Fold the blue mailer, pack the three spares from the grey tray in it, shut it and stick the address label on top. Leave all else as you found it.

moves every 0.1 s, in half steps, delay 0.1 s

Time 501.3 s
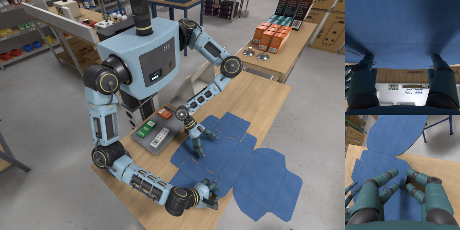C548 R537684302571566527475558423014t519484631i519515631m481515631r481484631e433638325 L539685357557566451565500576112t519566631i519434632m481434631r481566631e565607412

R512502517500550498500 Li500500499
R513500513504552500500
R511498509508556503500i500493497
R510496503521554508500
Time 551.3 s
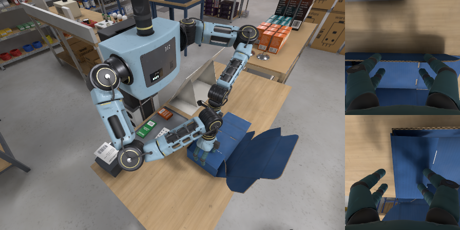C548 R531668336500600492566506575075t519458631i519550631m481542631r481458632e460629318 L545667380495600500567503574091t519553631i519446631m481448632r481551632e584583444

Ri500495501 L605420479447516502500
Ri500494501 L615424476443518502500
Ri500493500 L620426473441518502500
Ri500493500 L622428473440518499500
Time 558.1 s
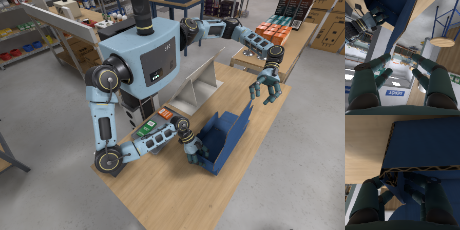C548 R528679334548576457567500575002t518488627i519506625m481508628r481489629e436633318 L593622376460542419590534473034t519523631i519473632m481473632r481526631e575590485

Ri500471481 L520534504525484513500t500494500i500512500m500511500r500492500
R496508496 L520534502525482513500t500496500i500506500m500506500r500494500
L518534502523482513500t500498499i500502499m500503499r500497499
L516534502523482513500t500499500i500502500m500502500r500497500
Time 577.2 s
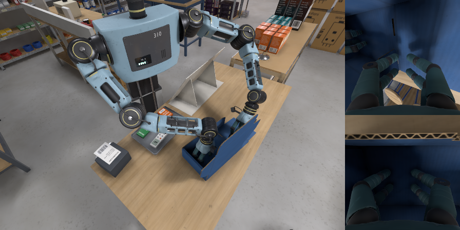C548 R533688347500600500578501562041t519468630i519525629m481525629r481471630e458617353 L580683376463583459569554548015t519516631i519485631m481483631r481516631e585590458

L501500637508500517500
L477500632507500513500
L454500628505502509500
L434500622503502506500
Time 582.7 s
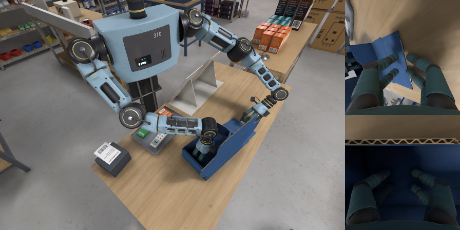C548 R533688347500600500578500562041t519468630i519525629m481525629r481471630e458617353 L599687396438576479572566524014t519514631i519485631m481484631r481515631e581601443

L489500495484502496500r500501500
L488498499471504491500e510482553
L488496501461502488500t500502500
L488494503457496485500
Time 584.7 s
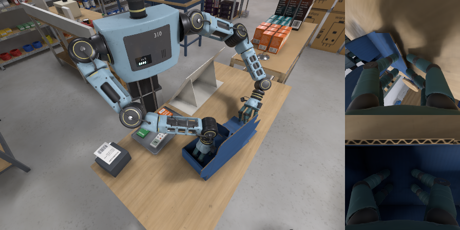C548 R533688347500600500578501562041t519467630i519525629m481525629r481470630e458617353 L596685396462570439578559519014t518515631i519485631m481484631r481514631e580593471

L481502488498450502500e485490543
L483502486500446502500r500493498e486492539
L487502487501442506500e486494533
L493500487505440513500r500494498e489492525
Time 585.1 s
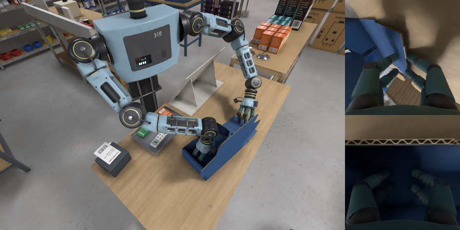C548 R533688347500600500578501562041t519467630i519525629m481525629r481470630e458617353 L595685395481570431570559541015t518516631i519485631m481484631r481514630e578591478

L499496488508440523500e497490512
L503494490513442532500r500496499e506482501
L507490491516446540500t501502501e513478489
L507488489517466548500r500499500e514486481
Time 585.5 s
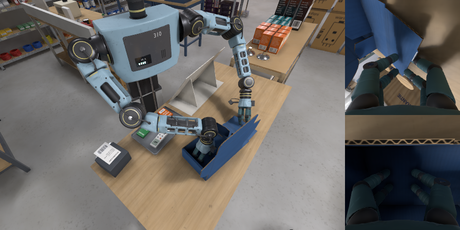C548 R533688347500600500578500562041t519468630i519525629m481526629r481470630e458617353 L595684393496572431545563563019t518520632i519485631m481484631r481510629e579588479

L504484486518490554500t500505500i500493500m500494500r500510502
L497482488519514548500t500509499i500490500m500491500r500517502
L489480487518532534500t500509499m500491500r500519502
L481476486515548514500t500506499r500511501
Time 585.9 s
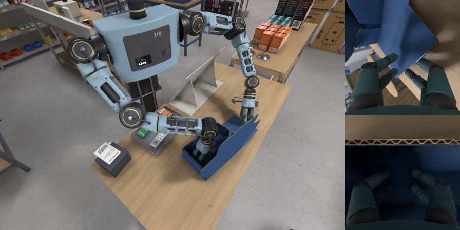C548 R533688347500600500578500562041t519468630i519525629m481526629r481470630e458617353 L595682392479575438523566572032t519527632i519478631m481478631r481519631e580589474

L475472485512558497500r500504500
L470470485509564489500t500500499
L468468484508566485500t500498499r500499500
L462462480508560483500t500497499
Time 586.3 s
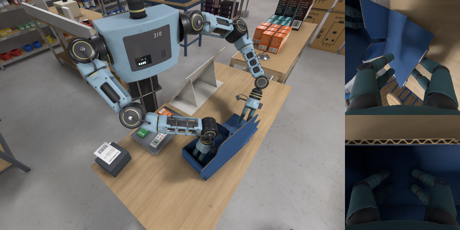C548 R533688347500600500578500562041t519468630i519525629m481526629r481470630e458617353 L591678390462579452545561565040t519531631i519475631m481474631r481526631e582591470

L455454471512548479500t500496500
L444442460517532478500t500499500i500504499m500504499r500496499
L435436449519516474500t500491498i500516495m500516495r500482495
L424438439519506474500t500485496i500526490m500526490r500472489
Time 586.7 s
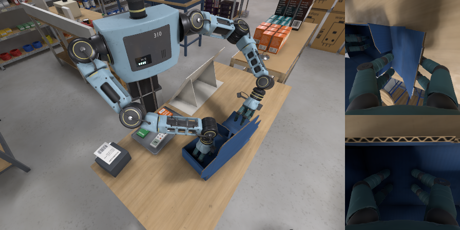C548 R533688347500600500578500562041t519468630i519525629m481526629r481470630e458617353 L584670386461587469567550555036t519529631i519476631m481476631r481526631e583589467

L417446432519502476500t500485496i500523491m500523491
L409462428516500480500t500504502i500488503m500488503r500511502
L415476432512500483500i500479507m500479507r500521506
L459492467505500492500i500476506m500477506r500523506
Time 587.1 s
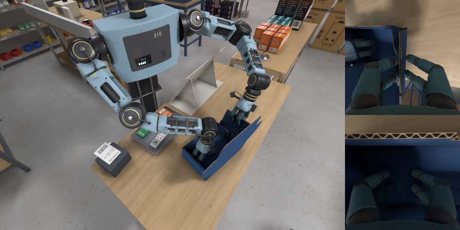C548 R533688347500600500578500562041t519468630i519525629m481526629r481470630e459617353 L571662376473594479573535558014t519519629i519489627m481489627r481514628e584593460

L515500510498500502500i500489502m500490502r500516503
R496524502 L557510545491500511500i500497500r500505501
L582514563486500517500i500501500m500501500r500497500
L591506570486500519500r500493499
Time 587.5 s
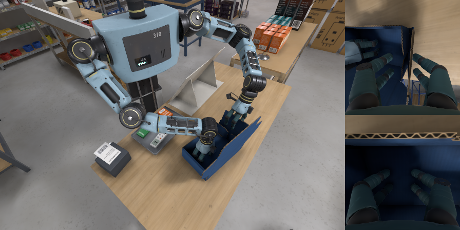C548 R533688347500600500578500562041t519468630i519525629m481526629r481470630e459617353 L572662377472593478573536558037t519526631i519473631m481473631r481532632e584590464

L595494571486500517500t499507500i500494500m500494500r500501499
L591478568t500513500i500488500m500488500r500509499
L586470564493500507500t500511500
L578486561
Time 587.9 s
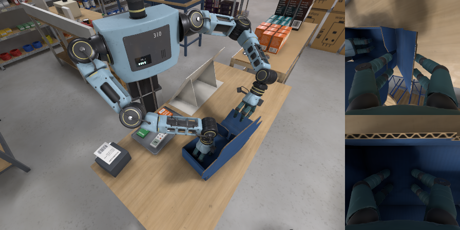C548 R533688347500600500578500562041t519468630i519525629m481526629r481470630e459617353 L587661389464589471570546555051t518535631i519467631m481467631r481533631e584583471

L574506556
L572526556
L569538552502500498500
L557554545
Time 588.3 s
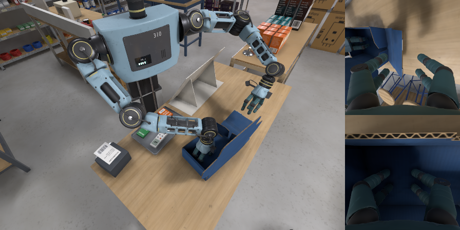C548 R533688347500600500578500562041t519468630i519525629m481526629r481470630e459617353 L599662398462588470569548554060t519538631i519462631m481462631r481538631e583582473

L541570531504498496500
L519582514505498494500e498538478
L498586498505500492500e499538474
L491564491
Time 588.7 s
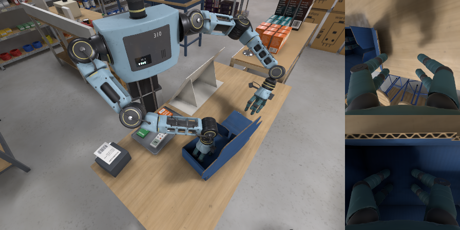C548 R533688347500600500578500562041t519468630i519525629m481526629r481470630e458617353 L605673403464589471569546555060t519538631i519462631m481462631r481538631e583588469

hold
hold
hold
hold
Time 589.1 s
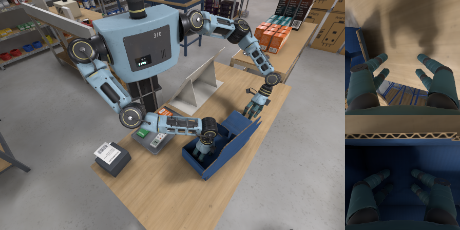C548 R533688347500600500578500562041t519468630i519525629m481526629r481470630e459617353 L604679402465590472571544555060t519538631i519462631m481462631r481538631e583589468

hold
hold
Le507488493
Le511480487
Le511474487
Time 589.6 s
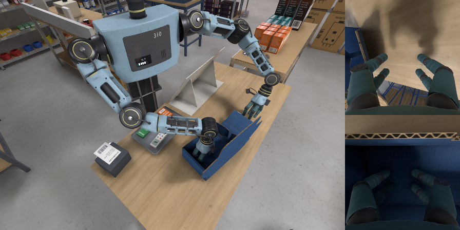C548 R533688347500600500578500562041t519468630i519525629m481526629r481470630e459617353 L604679402466590472571544555060t519538631i519462631m481462631r481538631e584588467

Le512476485
Le512476485
Le509478487
Le510478485
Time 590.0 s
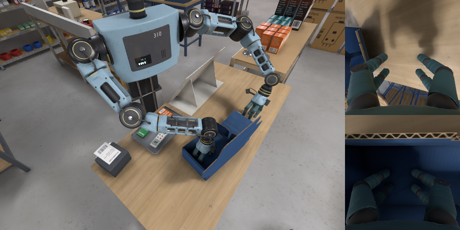C548 R533688347500600500578500562041t519468630i519525629m481526629r481470630e459617353 L604679402466590472571544555060t519538631i519462631m481462631r481538631e585584465

Le510478483
hold
hold
hold
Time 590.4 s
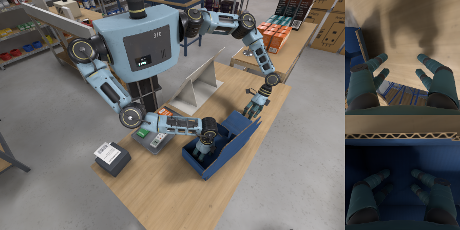C548 R533688347500600500578500562041t519468630i519525629m481526629r481470630e458617353 L604679402466590472571544555060t519538631i519462631m481462631r481538631e586581463

hold
hold
hold
L481490470504498496500
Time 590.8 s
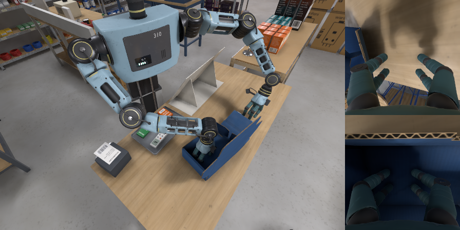C548 R533688347500600500578500562041t519468630i519525629m481526629r481470630e458617353 L604679402466590472571544555060t519538631i519462631m481462631r481538631e587581463

L462478443507498495500
L447456430502500498500e505480490
L441436435498500504500
L434426438498500502500
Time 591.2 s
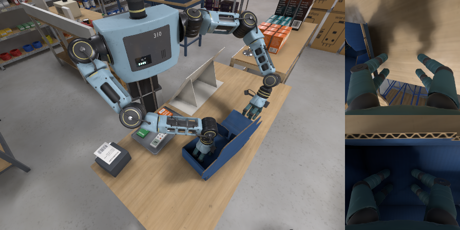C548 R533688347500600500578500562041t519468630i519525629m481526629r481470630e459617353 L597673393467591474571542556059t519538631i519462631m481462631r481538631e587579462

L428426442505500494500
L422434437509500489500
L417444432512500485500t500504500i500494500m500495500r500504500
L417458432510500481500
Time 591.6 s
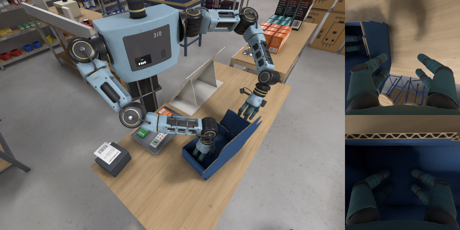C548 R533688347500600500578500562041t519468630i519525629m481526629r481470630e459616353 L585662384471593477573537558061t519539631i519462631m481462631r481539631e588575462

L419474433511500477500i500493500m500496500
L424488439511500473500
L430502444513498471500i500495500e507498416
L435516449517498470500
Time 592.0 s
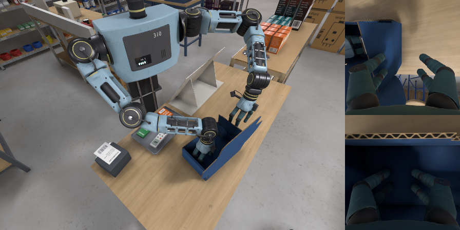C548 R533688347500600500578500562041t519468630i519525629m481526629r481470630e459616354 L573660374485597484577522560067t519542631i519458631m481458631r481542631e589575452

L441528451519498470500
L448544458524498468500i500495499
L458556465524498468500t500499500i500499500m500502500r500498500
L470560479519498474500i500498500m500501500r500499500
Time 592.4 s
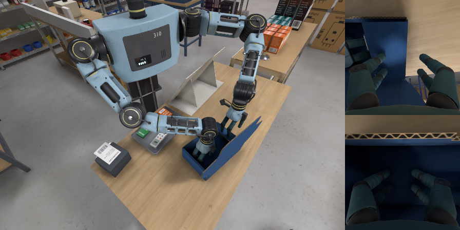C548 R533688347500600500578500562041t519468630i519525629m481526629r481470630e459616354 L565665368502600496578501562067t519542631i519458631m481458631r481542631e588577434

L485558488512498481500t500496500i500503500m500504500r500496500
L496554498505500489500t500491499i500513499m500513499r500487499
L502550502499500492500t500482497i500528495m500528495r500472495
L504542504t500472493i500543486m500542486r500458486
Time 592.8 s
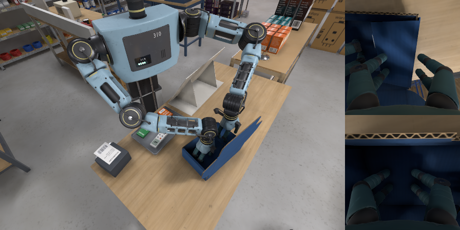C548 R533688347500600500578500562041t519468630i519525629m481526629r481470630e459616354 L564674366510599500578492563050t519533630i519467630m481470630r481532630e585581426

L504536504496500496500t500471491i500544482m500541482r500457482
L498530500t500484496i500521493m500518493r500471490
L492528497t500495500i500502500m500500501r500487497
L490530495498502500500t500502501i500494502m500495502r500499500
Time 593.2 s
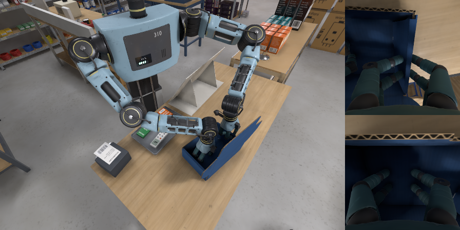C548 R533688347500600499578501562042t519467630i519525629m481525629r481469630e459616354 L565677368513599499577490563010t519520627i519494623m481495623r481519628e585583427

L492534495t500503501i500492503m500494503r500503501
L496528498m500495502
L500520500498500500500t500500501i500495505m500494505r500497501
L502516500496500500500t500486497i500514496m500512497r500477493
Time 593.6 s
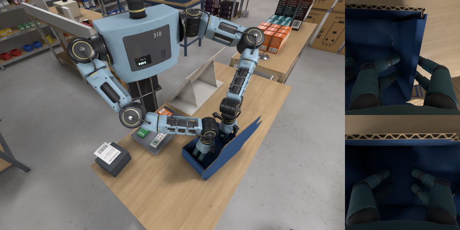C548 R533688347500600500578500562042t519468630i519526629m481526629r481470630e459616354 L565681367514599498577491563022t519525629i519487626m481489625r481525629e584585426

L502516502t500475491i500531483m500528485r500461482e500498498
L502514502t500472488i500536475m500535476r500458476e500498498
L502516502498500500500i500533477m500532477e500502500
L502516502492500497500r500460476
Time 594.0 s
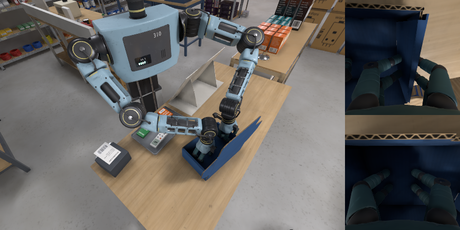C548 R533688347500600500578501562042t519467630i519525629m481526629r481470630e459617353 L566682368515599496577491563002t519517627i519499623m481499623r481517628e584584426

L500510502484502496500t500479490i500520486m500521484r500465478
L502506504473504493500t500481491i500518487m500520486r500467480
L501502508463504488500t500480491i500520487m500521485r500465479
L501500508454504481500t500479491i500522485m500524482r500464477
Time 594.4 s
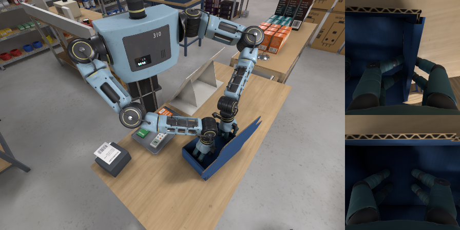C548 R533688347500600500578500562042t519467630i519526629m481526629r481470630e459617354 L566682368519597485578495563002t519516627i519498623m481497625r481516629e586584431

L501498510447504472500t500480491i500523484m500526479
L501498510442504463500t500481492m500527477
L499498508440502459500m500528475
L497496506448502464500i500526481m500527477r500468478
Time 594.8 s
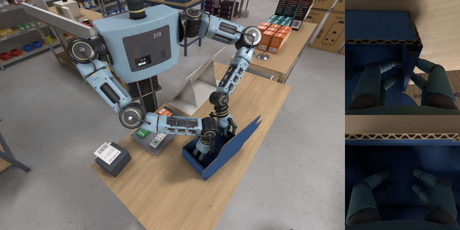C548 R533688347500600500578500562045t519468630i519529630m481529630r481470630e459617353 L567681369534585460578499563002t519514626i519496624m481497625r481513628e586589439

L498496504459502471500
L500498502472502481500
L502498502m500528474r500467476
L504500502
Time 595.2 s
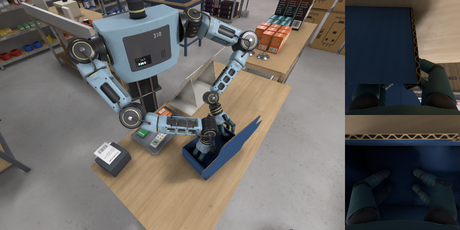C548 R533688347500600500578500562045t519468630i519529630m481529630r481470630e458617353 L566680370542574447578500562002t519515626i519496624m481496627r481514629e585593442

L504500500493500493500t500483493m500530473
hold
hold
Lm500530471r500466475
